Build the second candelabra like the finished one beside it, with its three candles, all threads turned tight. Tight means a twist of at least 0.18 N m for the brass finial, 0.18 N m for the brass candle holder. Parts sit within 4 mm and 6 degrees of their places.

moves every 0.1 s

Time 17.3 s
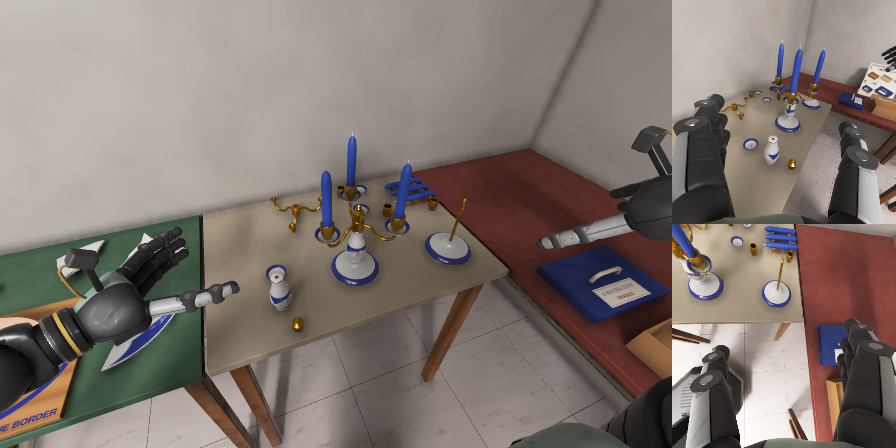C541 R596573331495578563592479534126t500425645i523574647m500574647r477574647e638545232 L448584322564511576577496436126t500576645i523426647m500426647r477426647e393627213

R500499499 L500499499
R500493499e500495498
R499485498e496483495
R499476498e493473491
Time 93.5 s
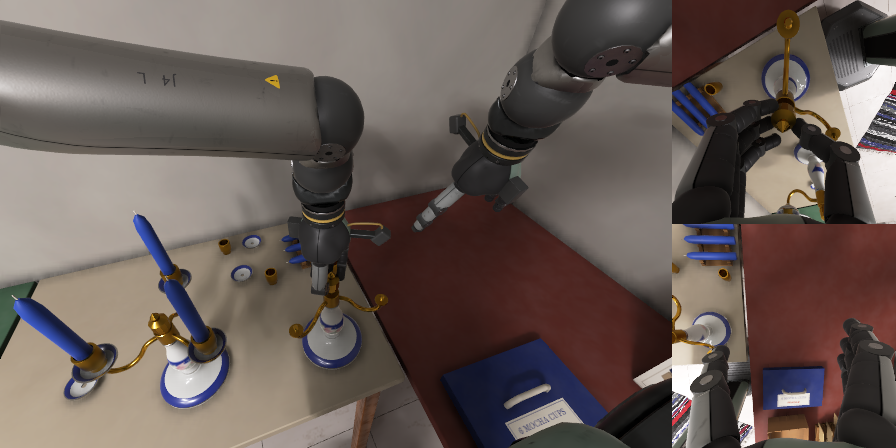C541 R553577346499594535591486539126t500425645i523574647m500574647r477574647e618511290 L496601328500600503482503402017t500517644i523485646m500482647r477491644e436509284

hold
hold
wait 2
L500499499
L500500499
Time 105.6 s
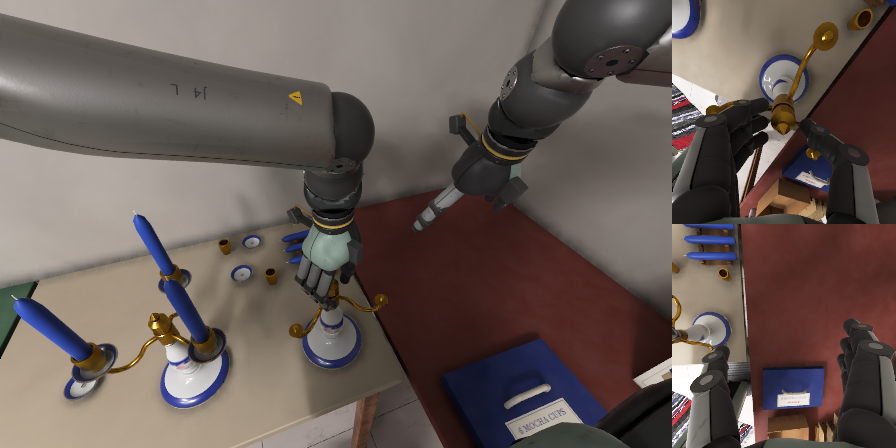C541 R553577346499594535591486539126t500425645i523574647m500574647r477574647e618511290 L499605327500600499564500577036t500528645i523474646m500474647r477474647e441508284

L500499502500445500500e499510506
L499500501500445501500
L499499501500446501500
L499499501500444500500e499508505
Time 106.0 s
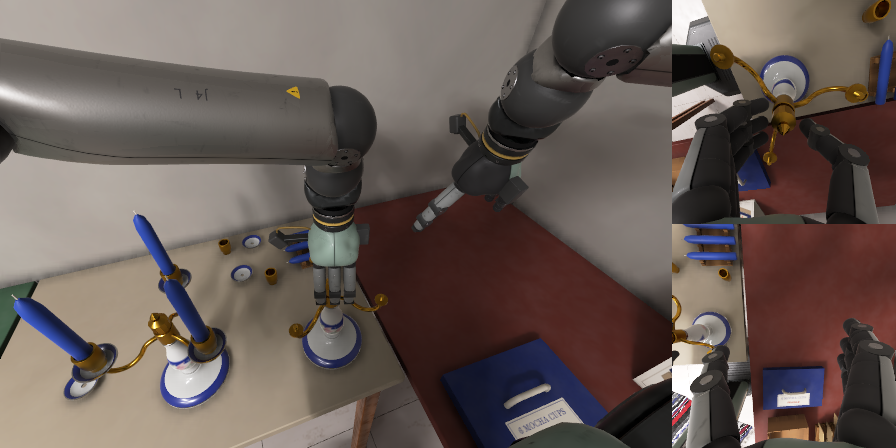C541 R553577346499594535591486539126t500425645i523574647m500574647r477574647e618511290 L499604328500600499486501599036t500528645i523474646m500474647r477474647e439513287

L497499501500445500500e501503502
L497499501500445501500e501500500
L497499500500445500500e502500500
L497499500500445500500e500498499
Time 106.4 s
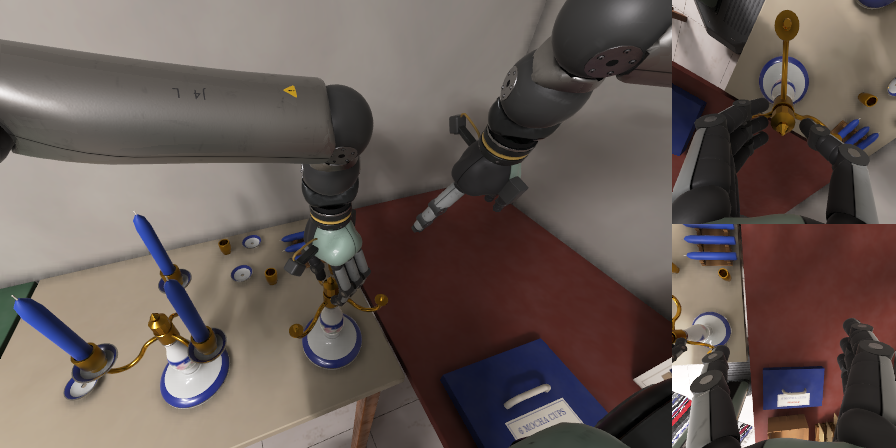C541 R553577346499594535591486539126t500425645i523574647m500574647r477574647e618511290 L498604329500600500418501557036t500528645i523474646m500474647r477474647e439513287

L496500499500446500500e499501501
L496499498500445501500e499500500
L497499497500445500500e499501500
L497499497500444500500e499501500
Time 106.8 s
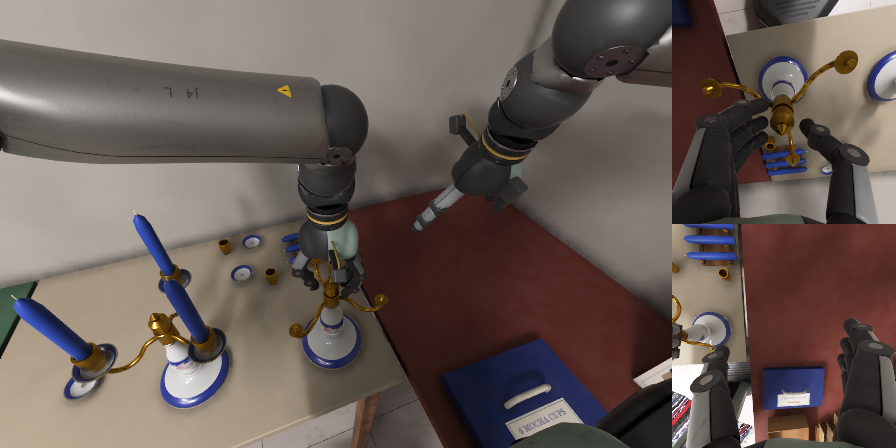C541 R553577346499594535591486539126t500425645i523574647m500574647r477574647e618511290 L497604329500600500402500478036t500528645i523474646m500474647r477474647e438513287

L497499496500445500500e499500500
L498499496500444500500e499501501
L498499496500445500500t500499500r500501500e500499500
L498500496500445500500t500496500i500504500m500504500r500504500e499503502
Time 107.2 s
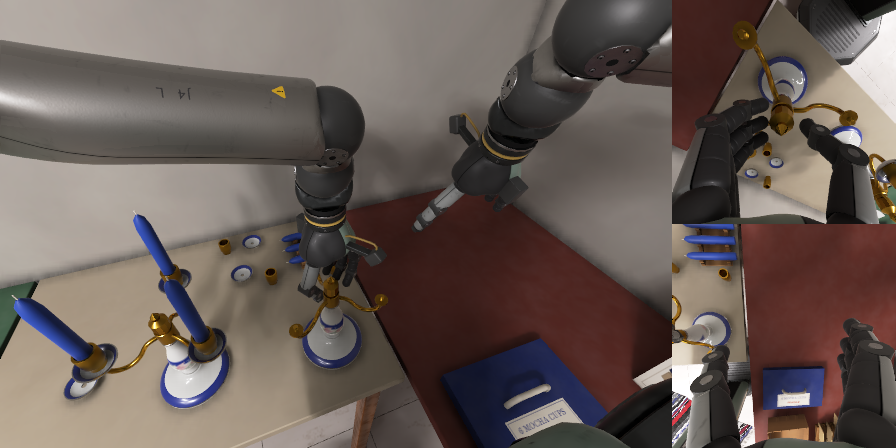C541 R553577346499594535591486539126t500425645i523574647m500574647r477574647e618511290 L496605328500600500450500413036t500527645i523474646m500474647r477475647e437513286

L499499496500445500500t500492500i500507500m500508500r500508500e497509505
L500499496500461500500t500489500i500510500m500511500r500510500
L499499498500484500500t500488500i500511500m500501500r500511500
Lt500499499i500499500m500501499r500499500
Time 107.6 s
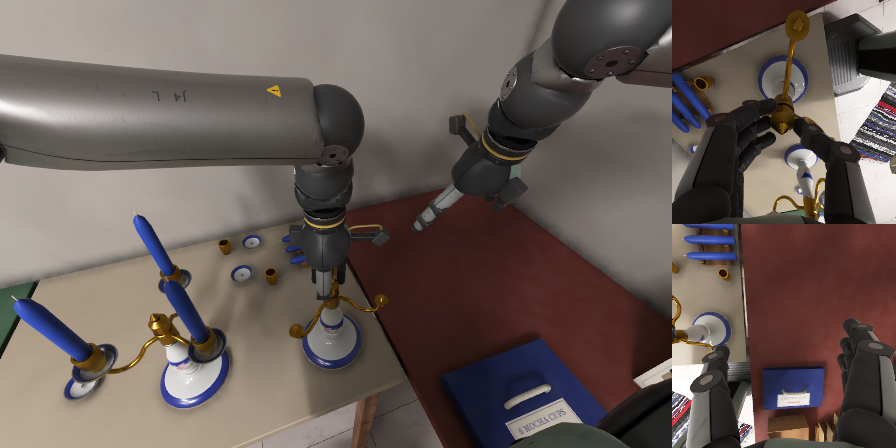C541 R553577346499594535591486539126t500425645i523574647m500574647r477574647e618512290 L496605327500600500494500400022t500518645i523484647m500478647r477485647e435515288

Lt500497497i500499499m500503498r500499499
L500500498500501500500t500495496i500499498m500507497r500499498
L500500499500517500500m500507498
L500499501500539500500t500492498i500504499m500509498r500504499
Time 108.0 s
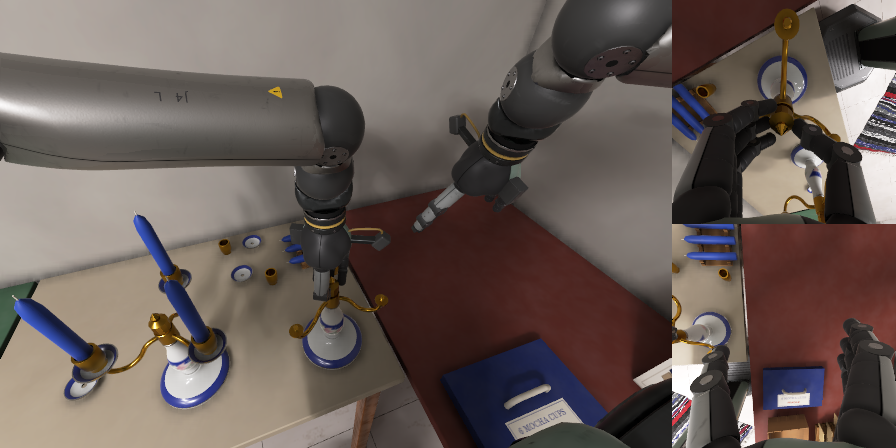C541 R553577346499594535591486539126t500425645i523574647m500574647r477574647e618512290 L497605327500600500476500403021t500517643i523483645m500478646r477484645e436515288

L500499501500551500500e510487493
L501499501500555500500m500509498r500503500
L501499501500554500500t500491497i500503500m500511498r500503500
L502499501500555499500t500489496i500504499m500512497r500503499e512487493
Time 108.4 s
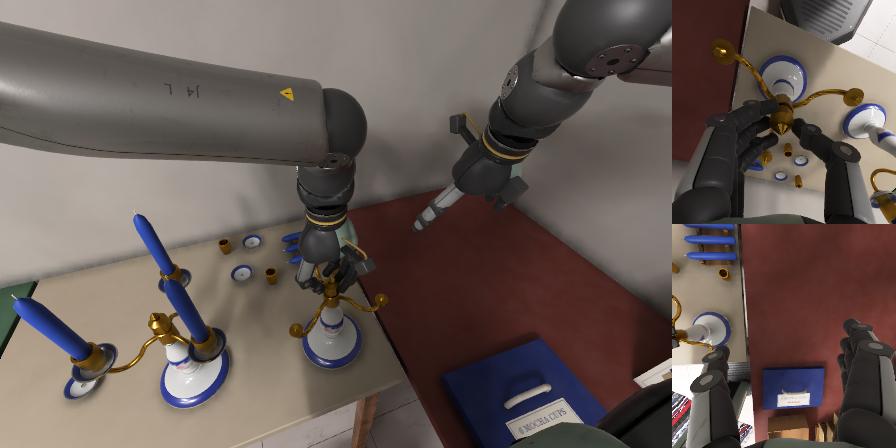C541 R553577346499594535591486539126t500425645i523574647m500574647r477574647e618512290 L497604329499600500413499450021t500517644i523485645m500479647r477488645e439509285

L502499500500556499500
L503499500500556500500t500488496i500505499m500512497r500502500
L503499499500554500500r500502500
L503499498500555500500e515487490
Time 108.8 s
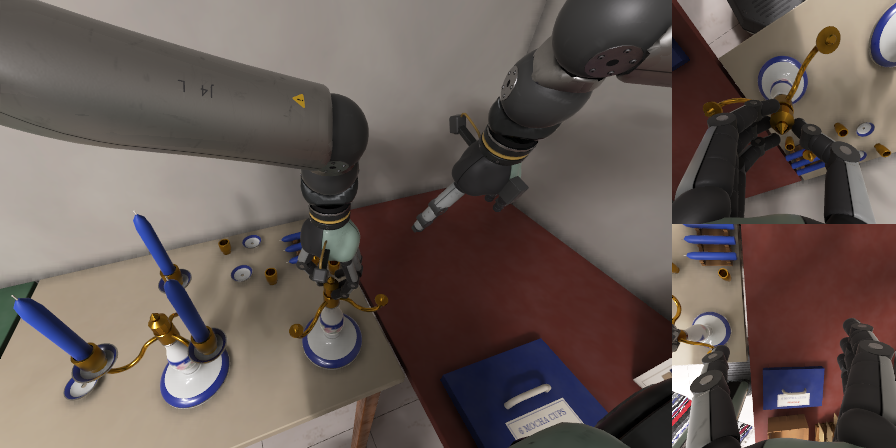C541 R553577346499594535591486539126t500425645i523574647m500574647r477574647e618511290 L498605329499600500405500530020t500517644i523486645m500479647r477490644e444504281

L503500498500555500500
L503500497500555500500
L502499496500556500500
L502499496500556500500e509494494
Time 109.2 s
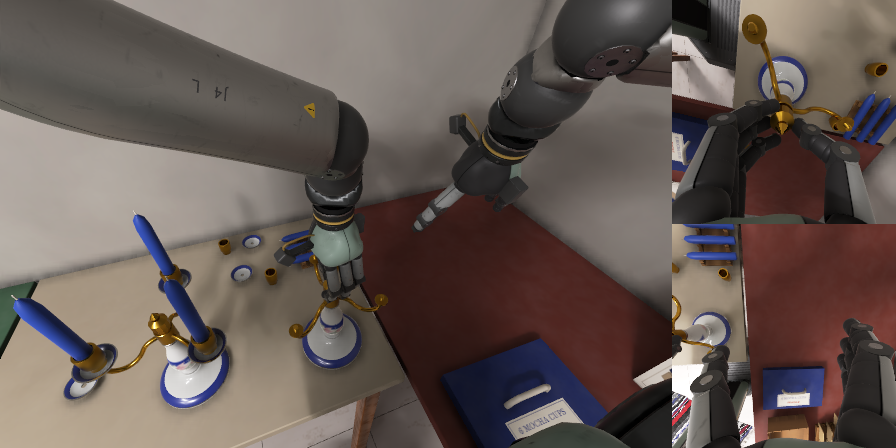C541 R553577346499594535591486539126t500425645i523574647m500574647r477574647e618511290 L499605329499600500459499591020t500517644i523486646m500479647r477491644e450498276

L501500496500555500500e503498498
L501500495500554499500e500500500
L500499495500555500500e500500500
L499500495500555500500e500500500
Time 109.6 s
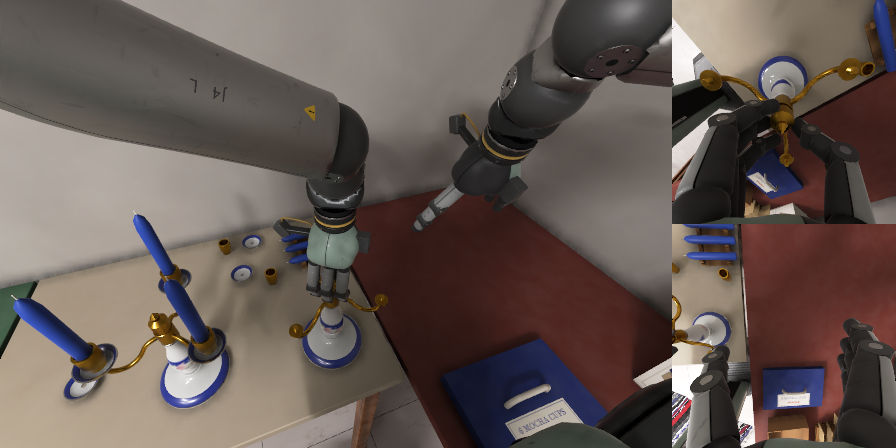C541 R553577346499594535591486539126t500425645i523574647m500574647r477574647e618511290 L500605328499600501539500592020t500517644i523486646m500479647r477491644e450497275

L499500495500554500500e499500501
L498499495500554500500e500499499
L498500496500555500500e500499498
L497500496500555500500e499500500
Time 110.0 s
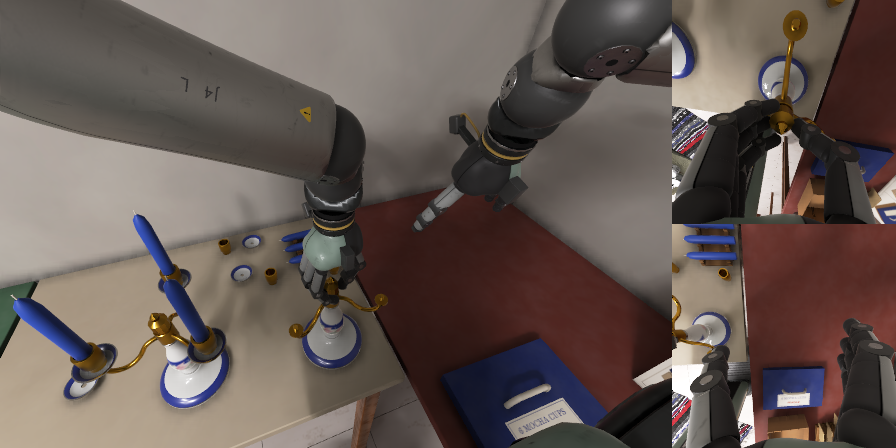C541 R553577346499594535591486539126t500425645i523574647m500574647r477574647e618511290 L499605326500600501594500535020t500517644i523486646m500479647r477491644e450496275

L497499497500555500500e497501501
L496500497500556500500t500490496i500504498e498500500
L496500498500554500500t500495499i500502499m500505499e498500501
L496500499500554500500t500501500i500500501m500501500e499501501
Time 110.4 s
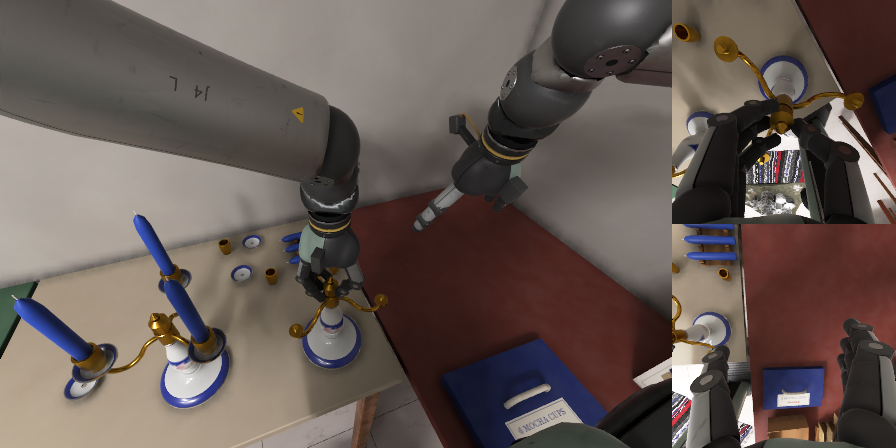C541 R553577346499594535591486539126t500425645i523574647m500574647r477574647e618512290 L498605326500600501589500455021t500517645i523485646m500479648r477491644e448496274

L496500500500555500500i500499500m500499500r500499500e500501501
L497500500500555500500t500501500
L498500500500539499500t500501500i500499500m500499500r500498500
Lt500501500i500498500m500498500r500497500
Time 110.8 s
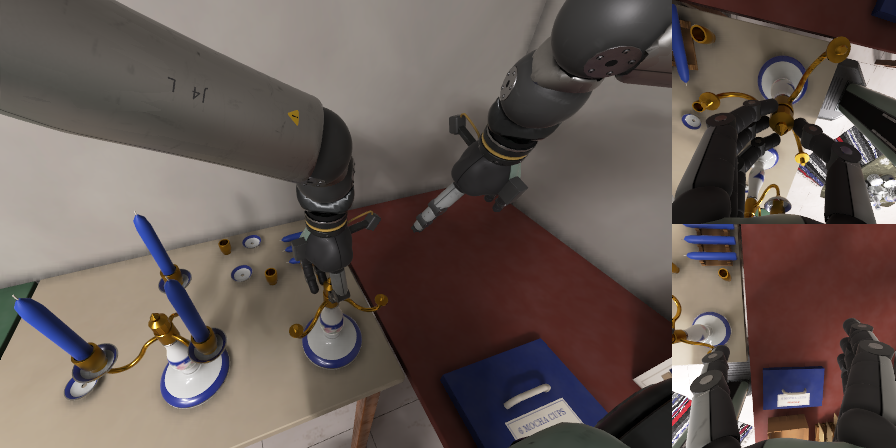C541 R553577346499594535591486539126t500425645i523574647m500574647r477574647e618511290 L497605326501600500543500410025t500519645i523484646m500477648r477490644e449495273

L500498498500487500500t500506500i500494500m500495499r500492501
L501498498500462500500t500509500i500491501m500493499r500487502
L502499498500448500500m500496499r500488502
L502500498500445500500t500505500i500495500m500500499r500491501
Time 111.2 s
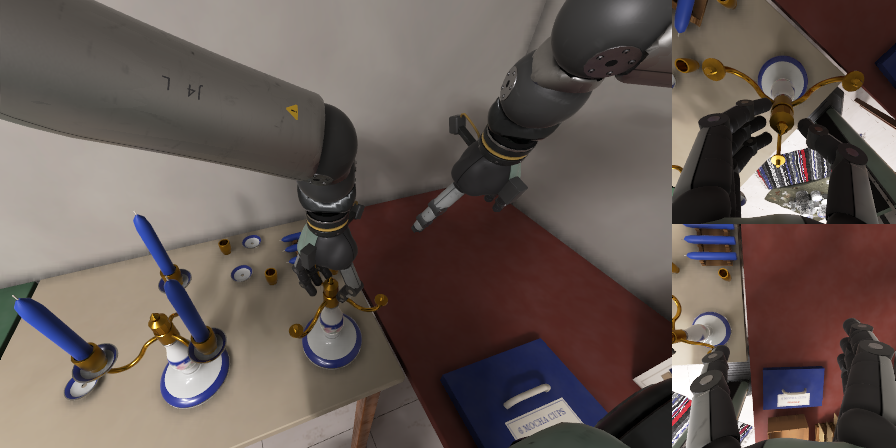C541 R553577346499594535591486539126t500425645i523574647m500574647r477574647e618511290 L498605326501600500585500447038t500526645i523476647m500471647r477478646e446497276

L503500498500444500500i500497500m500502500
L503499499500444500500m500502500
L502499500500444501500
L502499500500444501500m500501500
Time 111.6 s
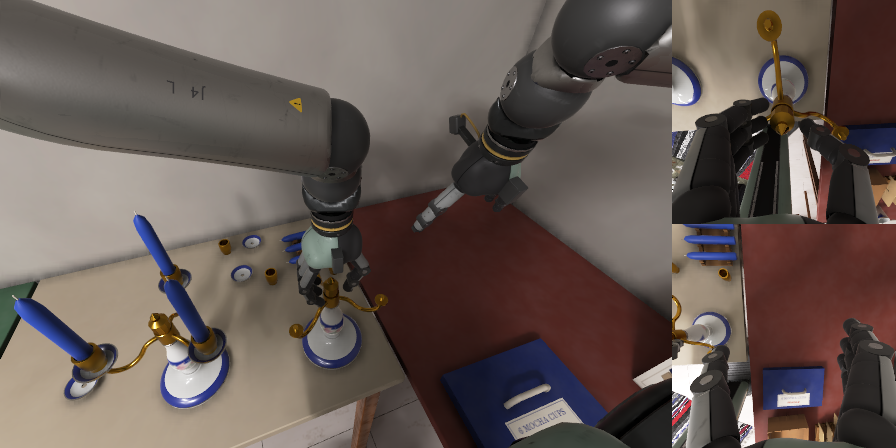C541 R553577346499594535591486539126t500425645i523574647m500574647r477574647e618512290 L499605326500600500596500527037t500528645i523474647m500473647r477475646e443503281

L502500500500445500500
L501500501500445500500
L500500501500446500500
L500499501500445500500e500510506
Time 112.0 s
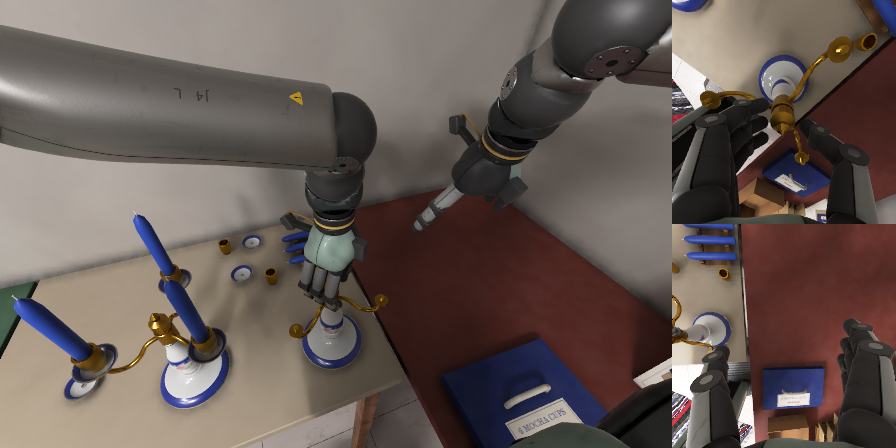C541 R553577346499594535591486539126t500425645i523574647m500574647r477574647e618511290 L500605327500600500545500589036t500528645i523474647m500474647r477475646e440510285

L499499501500445500500
L499499502500445500500
L498500502500444500500e501506503
L497500501500444501500e503500500
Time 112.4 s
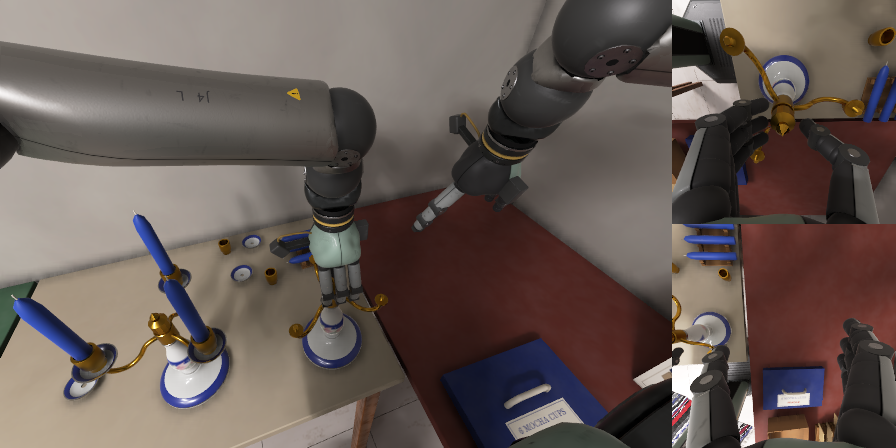C541 R553577346499594535591486539126t500425645i523574647m500574647r477574647e618511290 L499605329500600500465500594036t500528645i523474647m500474647r477475646e439513287

L497499500500444501500e501501501
L497499500501444500500e499502501
L496499500501446500500e499499499
L496499499500444500500e499501500
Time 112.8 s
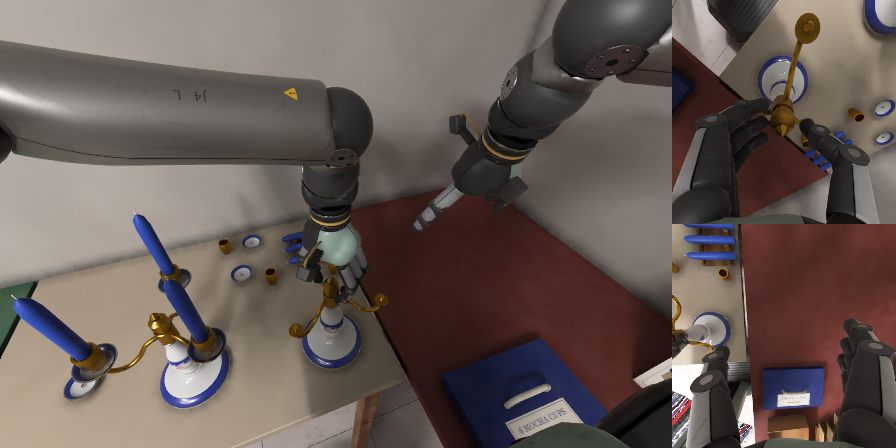C541 R553577346499594535591486539126t500425645i523574647m500574647r477574647e618511290 L498605329500600500407500536036t500528645i523474647m500474647r477475646e439513287

L497499498500446500500e499500500
L497499497500446500500e498501500
L497499497500445500500e498500500
L497500496500445500500e499499500
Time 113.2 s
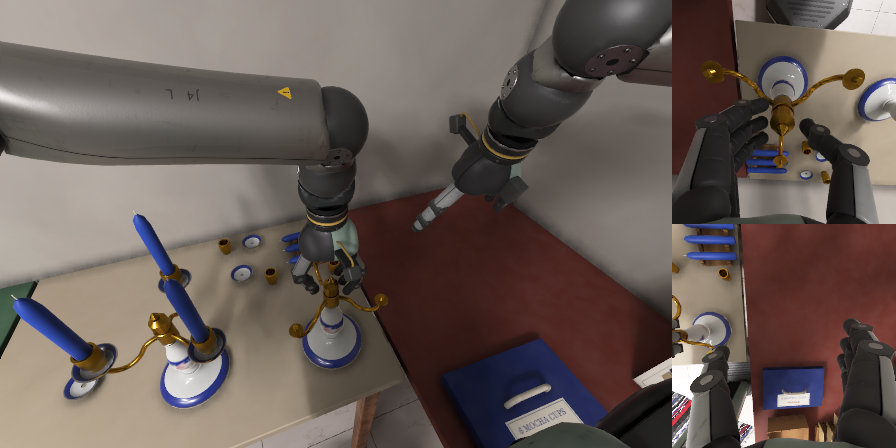C541 R553577346499594535591486539126t500425645i523574647m500574647r477574647e618512290 L497605329500600500410500456036t500528645i523474647m500474647r477475646e438513287

L498499496501446500500e498500500
L498499496501446500500t500499500i500501500m500501500e499500500
L499499496500444500500t500496500i500504500m500504500r500503500e499504502
L499499496500444500500t500495500i500505500m500505500r500504500e497510505
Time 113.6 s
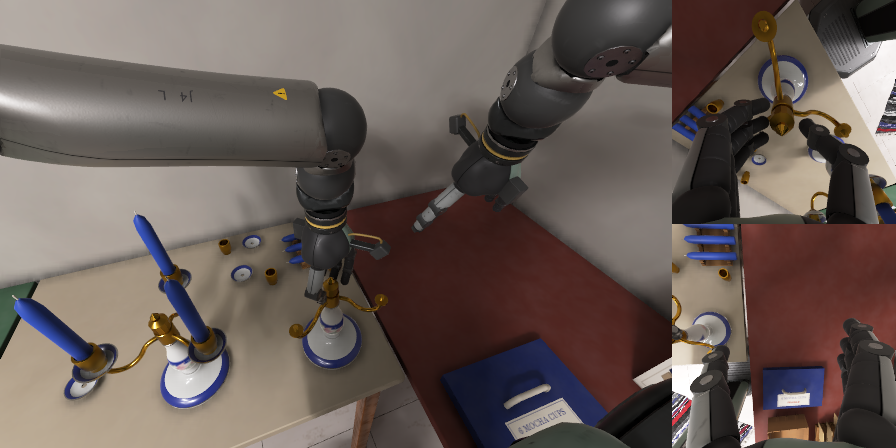C541 R553577346499594535591486539126t500425645i523574647m500574647r477574647e618511290 L497605328500600500471500404033t500526645i523476647m500476647r477476646e437513287

L499500496500460500500t500495500i500505500m500505500e497510505
L499499498500484500500t500495500i500505500m500505500r500504500
L500499498500497500500t500495500i500505500m500501500r500504500
L500499498t500495500i500505500r500504500
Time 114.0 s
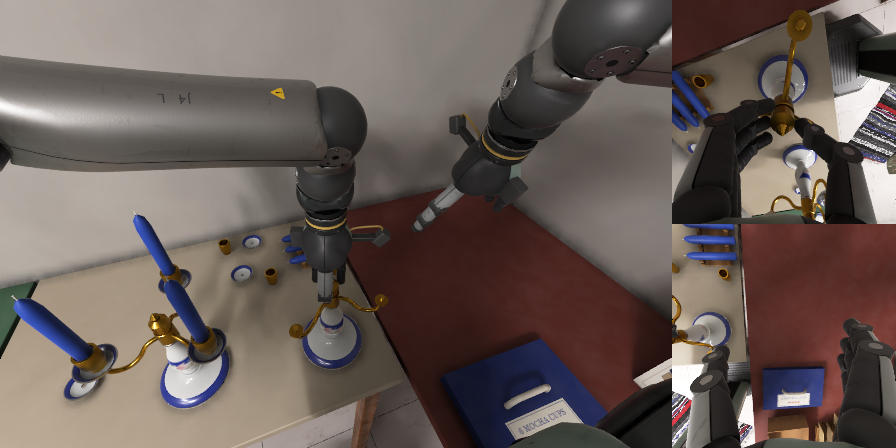C541 R553577346499594535591486539126t500425645i523574647m500574647r477574647e618511290 L497605327500600500495500400025t500520645i523482647m500478647r477480646e436516288

Lt500495500i500505500r500504500
Lt500495500i500505500r500504500
L499499499500506500500t500501500i500505500r500504500
L499500500500525500500t500501500i500502500r500504501
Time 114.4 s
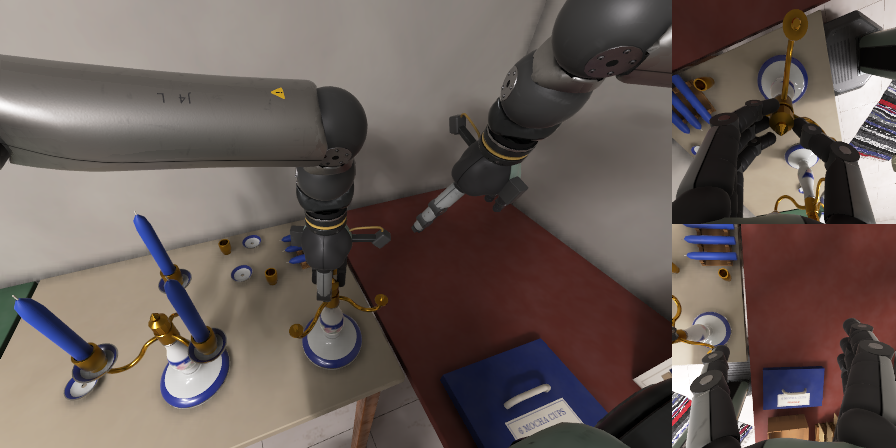C541 R553577346499594535591486539126t500425645i523574647m500574647r477574647e618512290 L497605327500600500487500401024t500519645i523486647m500477647r477485646e436516288

L499501501500543500500i500500499r500504501
L499501501500550500500r500505500e507488494
L500500501500551499500r500506500
L500499500500550499500r500506499
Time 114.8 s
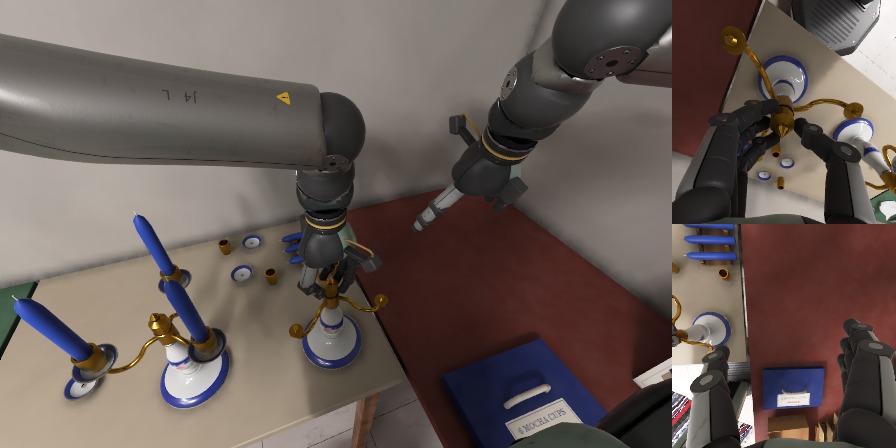C541 R553577346499594535591486539126t500425645i523574647m500574647r477574647e618512290 L497606328500600500424500435025t500520645i523485646m500477647r477490647e438511286

L501500500500551500500r500506500e510488492
L501500500501550500500t500498499m500502499r500501499
L501499500500551500500t500489496i500504499m500507498r500504498
L501499500500550500500t500479491i500510497m500512497r500508496e512488493
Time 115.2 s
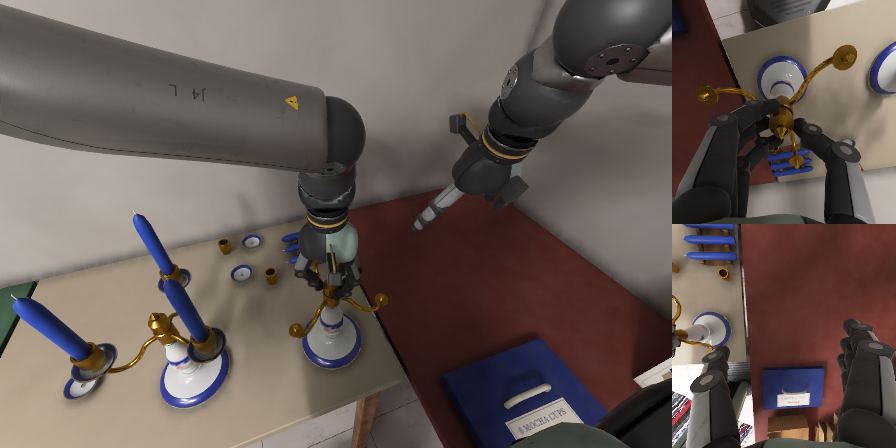C541 R553577346499594535591486539126t500425645i523574647m500574647r477574647e618511290 L497606329500600500400500505022t500517644i523487646m500478647r477495645e442506282

L502499500500551500500t500473487i500513495m500516495r500512494
L503498499500551499500m500517494
L504498498500548499500m500519494r500506497
L503498497501541500500e512491491
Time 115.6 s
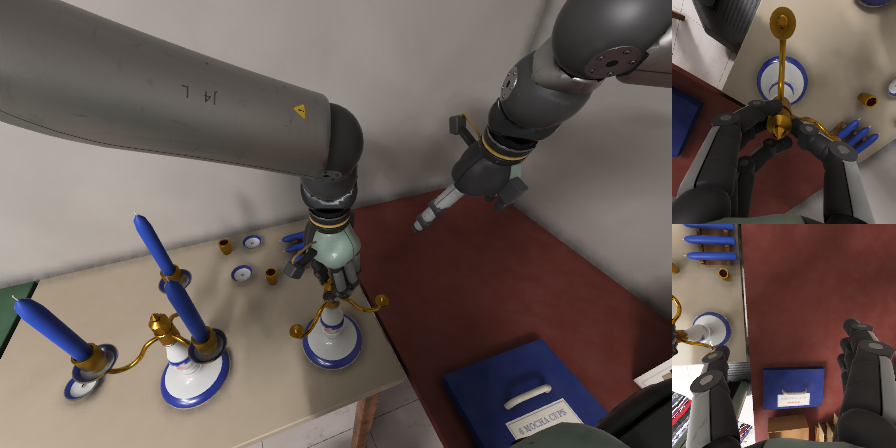C541 R553577346499594535591486539126t500425645i523574647m500574647r477574647e619512290 L498606329500600500428500570019t500514644i523489645m500478647r477505640e446501279

L503498496501532500500i500510496r500501500
L502498496500529500500
L502498496500528500500e504499499
L502498496500528500500e502500501
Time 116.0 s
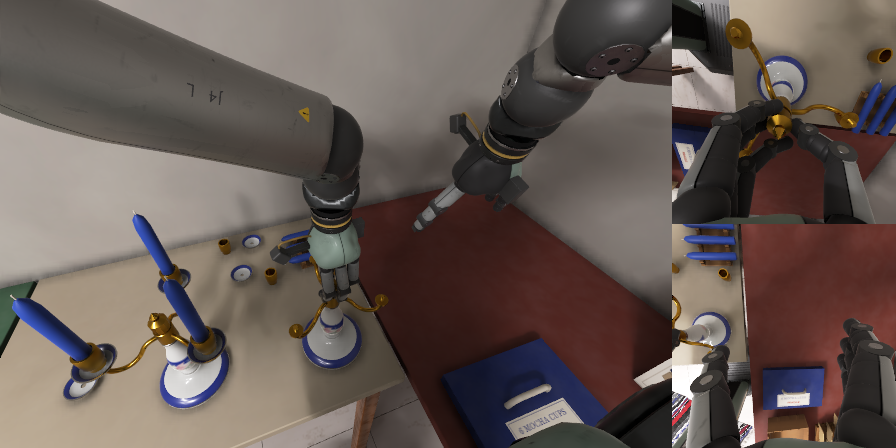C541 R553577346499594535591486539126t500425645i523574647m500574647r477574647e618511290 L499606329500600501465499594019t500514644i523490645m500478647r477506640e449499276

L501498496500528500500e502500500
L501498496500528500500e501501501
L501498495500528500500
L500498495500527500500e500501501
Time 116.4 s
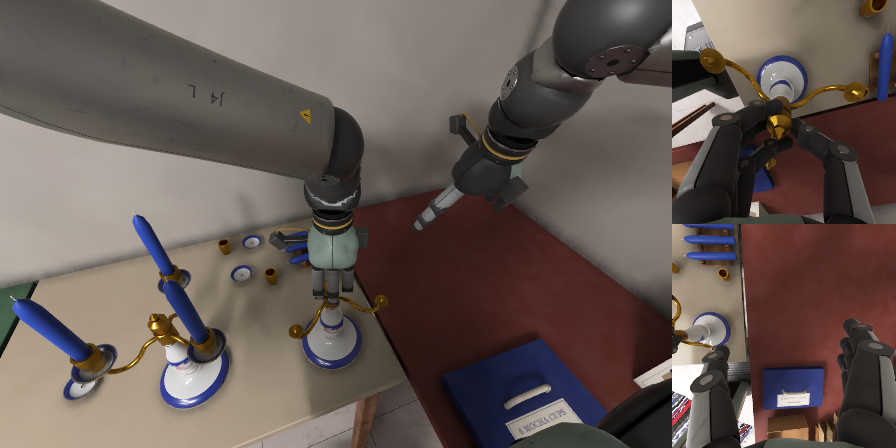C541 R553577346499594535591486539126t500425645i523574647m500574647r477574647e618511290 L499606328500600500507500600019t500514644i523490645m500478647r477506640e449498276

L500498495500527500500e500501501
L500498496500528500500e503499498
L499498496500528500500e502500500
L499497495500527500500t500478489m500520493
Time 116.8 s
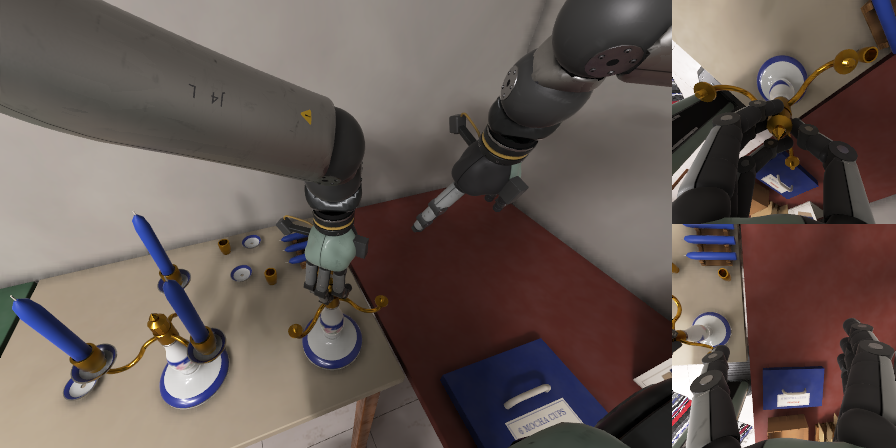C541 R552577346499594535591486539126t500425645i523574647m500574647r477574647e618511290 L500606328501600500547500588018t500514644i523490645m500478647r477506640e449498276

L498497495500527500500e500499500
L498498496501528500500e498502501
L498498496501528500500
L497498496500528500500e502498498
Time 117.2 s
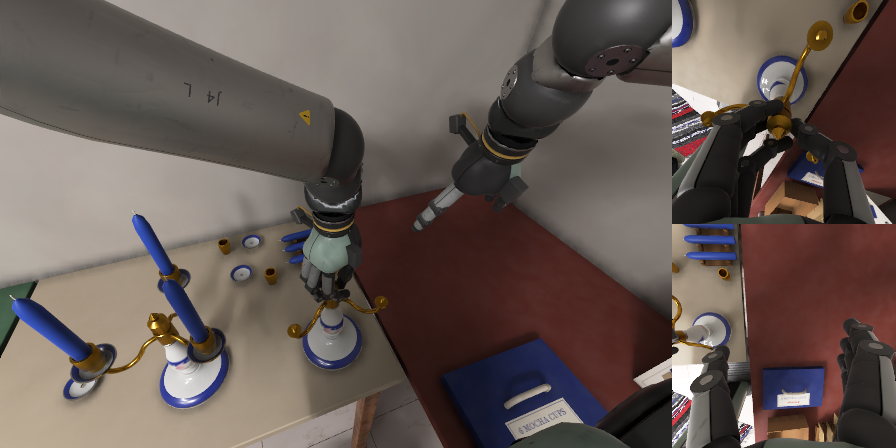C541 R552577346499594535591487539126t500425645i523574647m500574647r477574647e618511290 L500606327500600500579500561019t500514644i523490645m500478647r477506640e449498276

L497498497500527500500e500501501
L497498497500528500500
L496498497501528500500e499501501
L496498497501527500500e498501502
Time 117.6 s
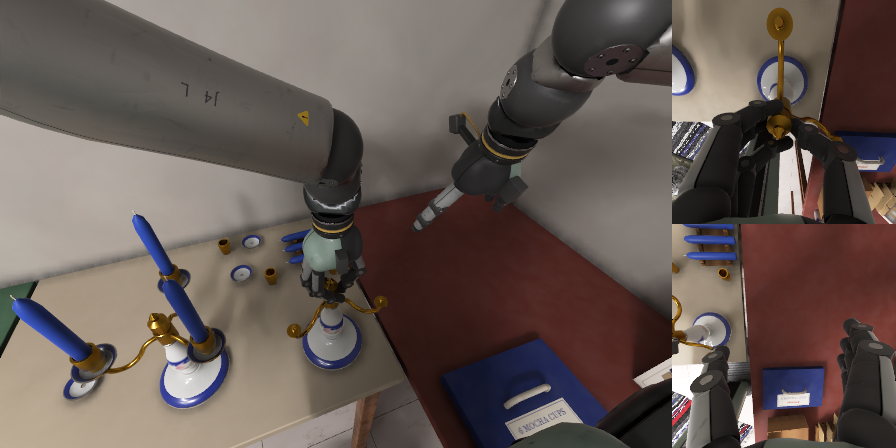C541 R552577346499594535591487539126t500425645i523574647m500574647r477574647e618511290 L499606326500600500597500523019t500514644i523490645m500478647r477506640e449497275

L496498498500527500500
L496498498500528500500e501500500
L496498499501528500500e499501500
L496498500501528500500e499500500
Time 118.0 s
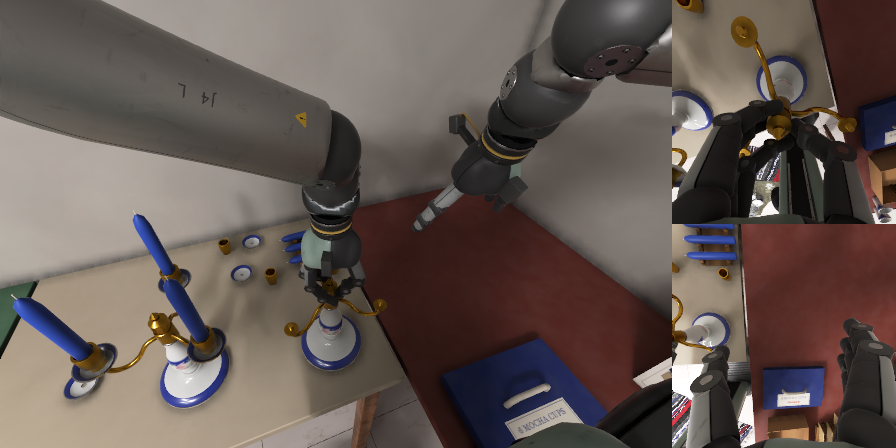C541 R552577346499594535591486539126t500425645i523574647m500574647r477574647e618511290 L499606326500600500598500481019t500514644i523490645m500477647r477506640e449497275

L496497500501527500500e499501501
L497497500501527500500
L497497501500528500500e499501501
L498497501500528499500
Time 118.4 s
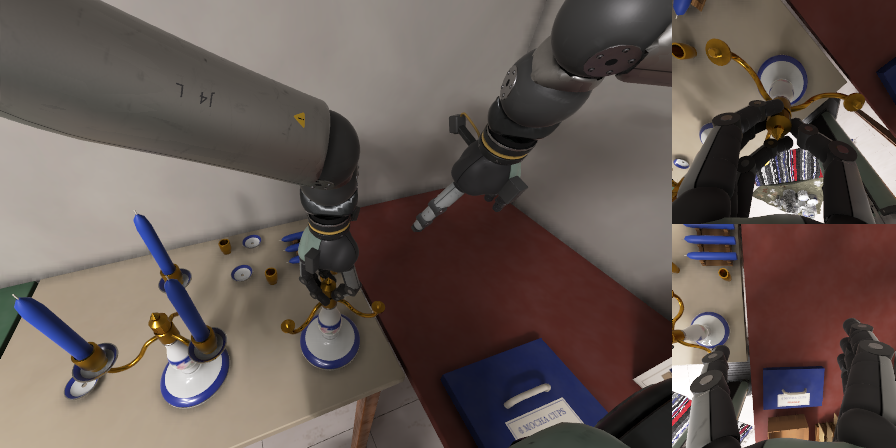C541 R552577346499594535591486539126t500425645i523574647m500574647r477574647e618511290 L498606326499600499582500443019t500513644i523490645m500477647r477506640e449497275

L499497501501524499500
L500497500501513500500t500479489m500522492
hold
L500499498500498500500
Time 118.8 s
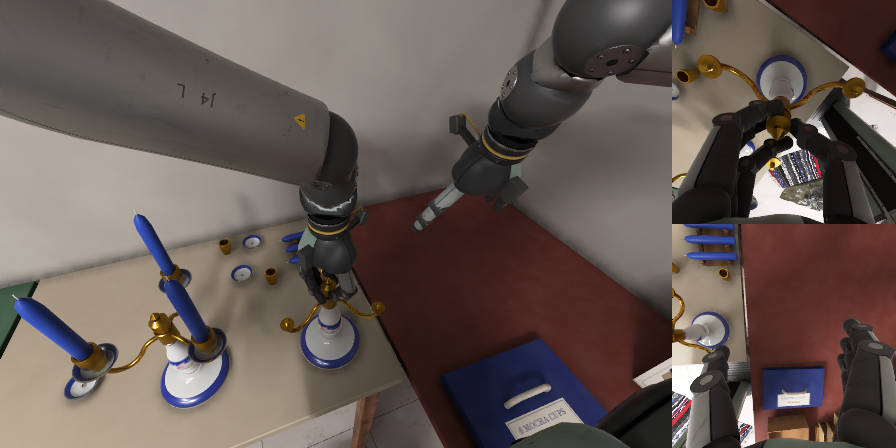C541 R553577346499594535591486539126t500425645i523574647m500574647r477574647e618511290 L497606326499600500571500430019t500513644i523490645m500477647r477506640e450496274

hold
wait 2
Li500510496m500524491r500501500
L499499499500504499500
L499500499500514499500e496504504
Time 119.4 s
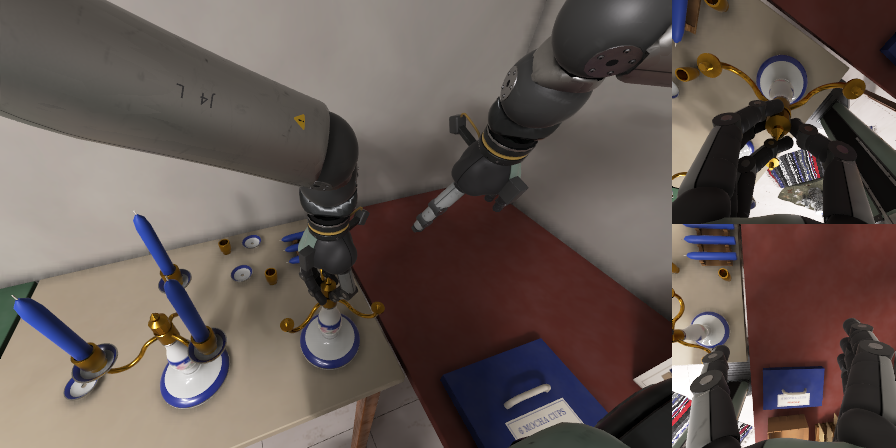C541 R553577346499594535591486539126t500425645i523574647m500574647r477574647e618511290 L497606326499600500571500430019t500513644i523490645m500477647r477506640e450496274

L498501500500522500500
L498501500500524500500
L498501500500519499500
L499501500500511499500
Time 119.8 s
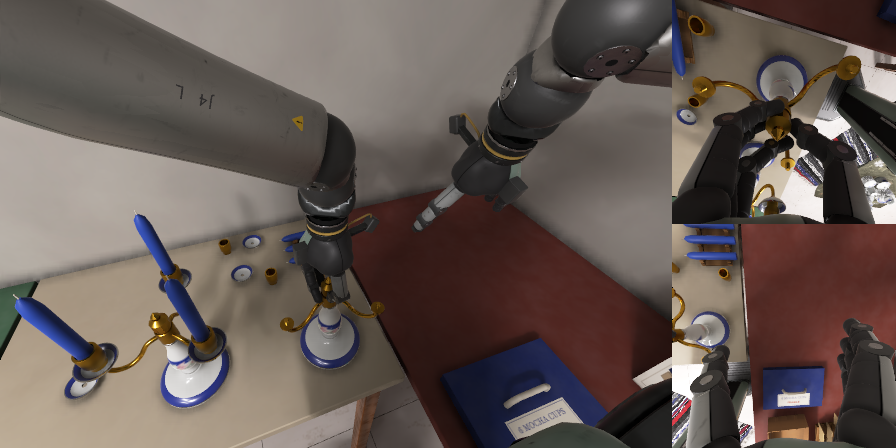C541 R553577346499594535591486539126t500425645i523574647m500574647r477574647e618512290 L497607326499600500547500412019t500513644i523491645m500477647r477507640e450496274

hold
hold
L499501500500506500500
L499501500500511500500
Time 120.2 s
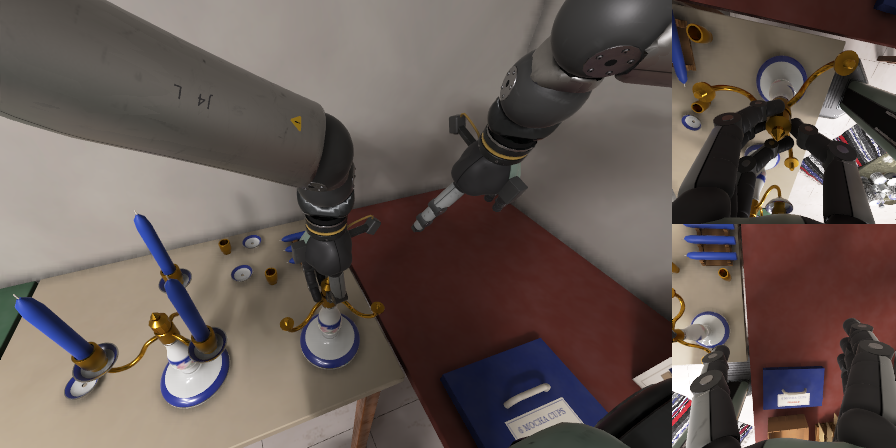C541 R553577346499594535591486539126t500425645i523574647m500574647r477574647e618512290 L497607326499600500541500409019t500513644i523491645m500477647r477507640e450495274

L499501500500508500500
hold
hold
L499499499500500500500
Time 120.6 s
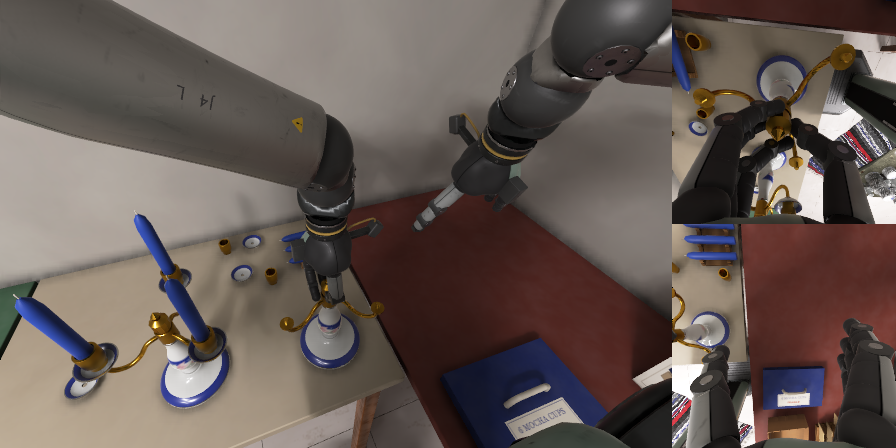C541 R553577346499594535591486539126t500425645i523574647m500574647r477574647e618512290 L496607326499600500535501406019t500513644i523492645m500477647r477507640e451495273

hold
hold
hold
L499499499500500500500
hold
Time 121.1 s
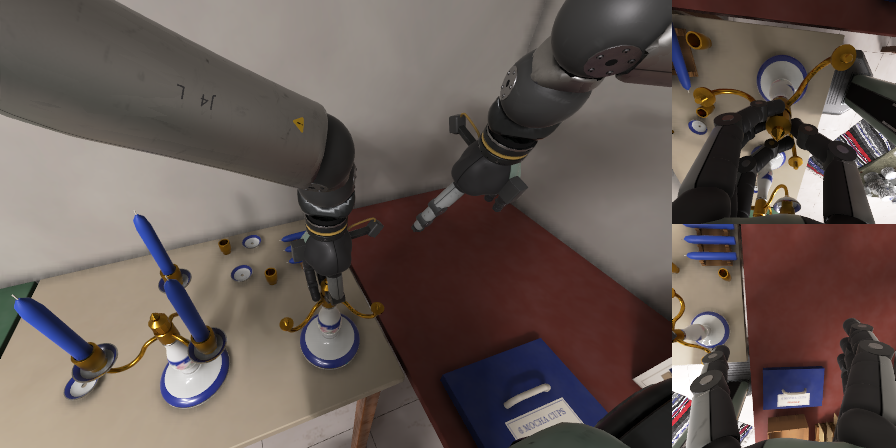C541 R553577346499594535591486539126t500425645i523574647m500574647r477574647e618511290 L496607326498600500536501407019t500513644i523492645m500477647r477507640e451495273

hold
hold
L499499499500500500500
Lt500479490i500507497
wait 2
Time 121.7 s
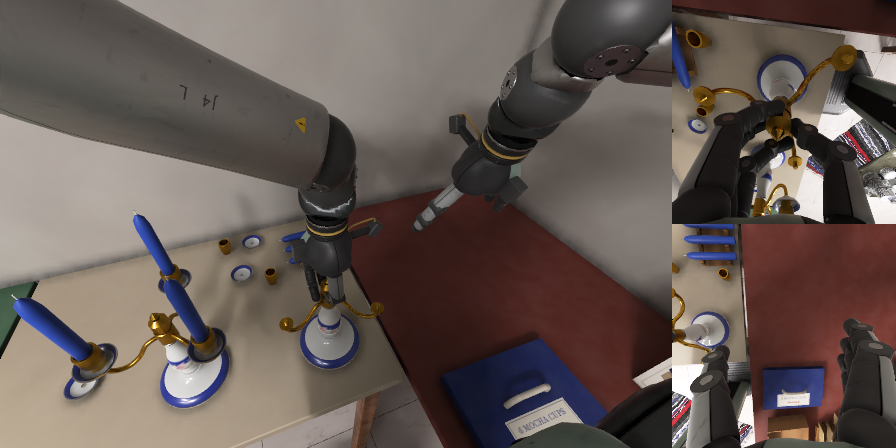C541 R552577346499594535591486539126t500425645i523574647m500574647r477574647e618511290 L496607326498600500537501407019t500513644i523492645m500477647r477507640e451495273

L499500499500501499500t500483492i500506497m500520493
L499501500500502498500t500493497i500502499m500508498
Lt500501500i500499500m500500501
L499501500500502499500m500499500r500499500
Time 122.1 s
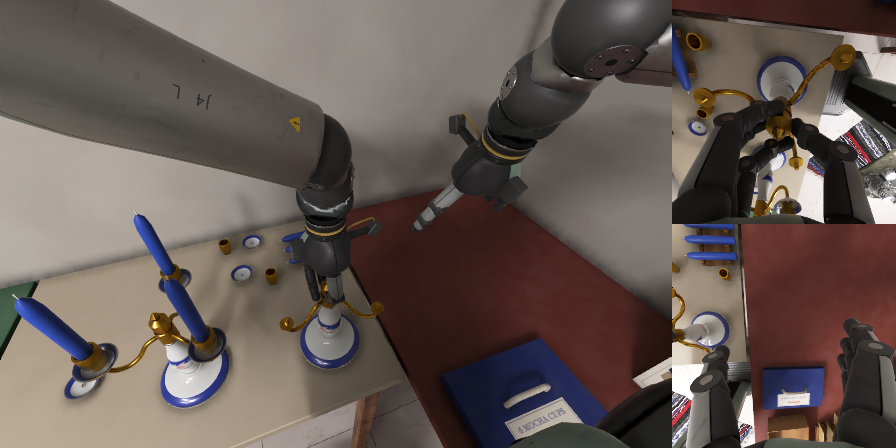C541 R552577346499594535591486539126t500425645i523574647m500574647r477574647e618511290 L496607326500600501536501407021t500515644i523491645m500476647r477507640e450495274

L499501500500501500500i500499500m500499500r500498500
L499500499t500500499i500498500
Lt500501499i500496500m500497499r500496500
L499499499500501500500t500506500i500490501m500494500r500489503
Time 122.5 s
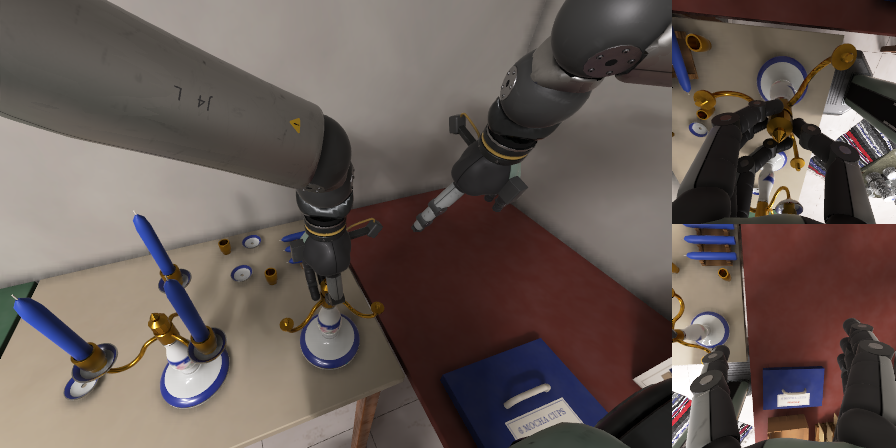C541 R552577346499594535591486539126t500425645i523574647m500574647r477574647e618511290 L496607326499600500535501406024t500517644i523489645m500475647r477505640e450495273

Lt500512500i500484501m500491500r500479505
Lt500513500i500488501m500494500r500478505
L500499498t500507501i500493501m500497500r500480504
Lt500502501m500501500
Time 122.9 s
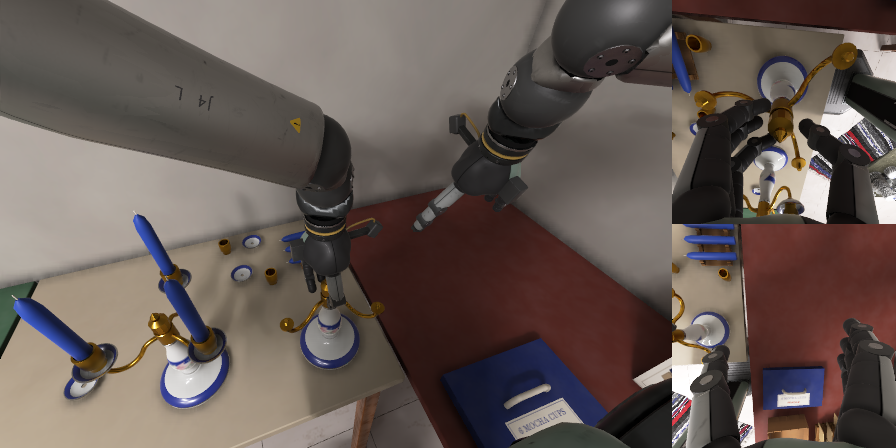C541 R553577346499594535591486539126t500425645i523574647m500574647r477574647e618511290 L496607326499600500534500406043t500528644i523476646m500467647r477483646e451495273

Lm500502500r500493501
Lm500503500r500496500
L499495499t500499500m500503500
L499487499m500503500
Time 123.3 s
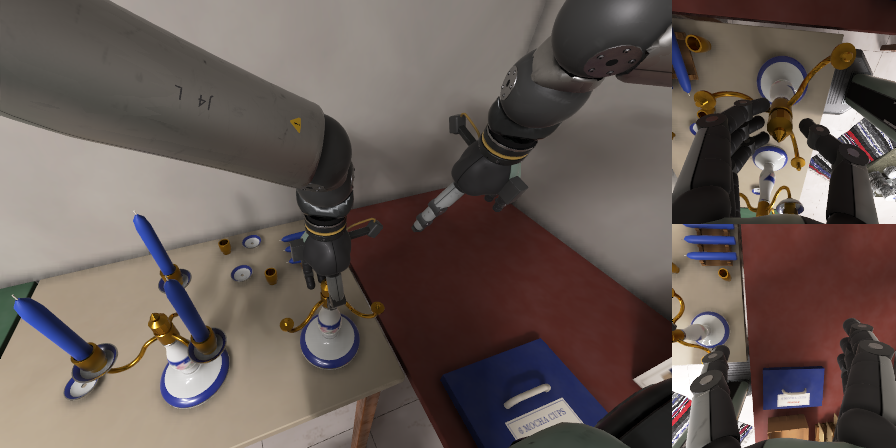C541 R553577346499594535591486539126t500425645i523574647m500574647r477574647e618511290 L496606326499600500534500406040t500527645i523475647m500470647r477476646e450495273

L500481499m500503500
L500478498m500503500
L497473499500496500500t500504500i500496500m500498500r500496500
L494466501501490499500t500507500i500492500m500494500r500492500
